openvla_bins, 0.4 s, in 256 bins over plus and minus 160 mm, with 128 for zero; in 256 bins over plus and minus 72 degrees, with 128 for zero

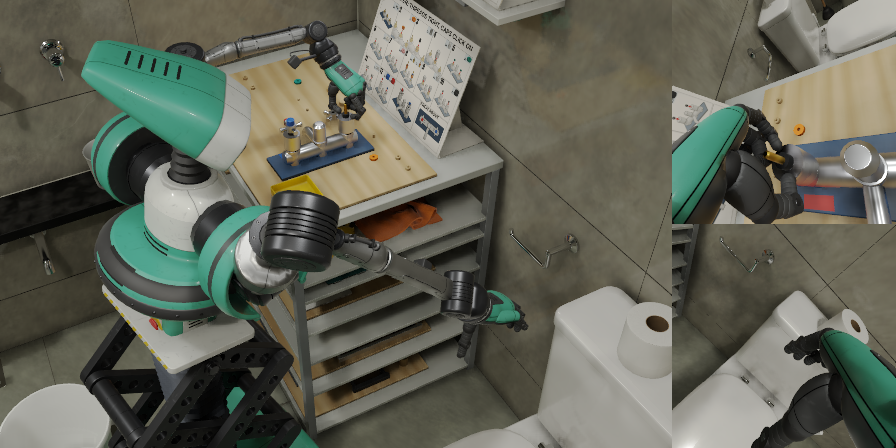R 272 204 1428, 3 75 67, 77 -44 45, 96, tips 15 -12 123, 21 106 124, 4 106 125, -13 107 122, -28 104 102. L 26 -269 1960, 3 75 67, -79 -39 47, 16, tips 17 -25 107, 17 -69 108, 6 -43 74, -10 -40 66, -22 -39 59. Base. Camera 2045, -4 -75 -67

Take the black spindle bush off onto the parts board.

128 128 128 128 128 128 255 128 128 128 128 128 128 128 128 128 128 128 128 128 128 128 129 129 128 128 129 129 23 128 124 128 128 132 128 128 128 128 128 128 128 128 128 128 128 128 128
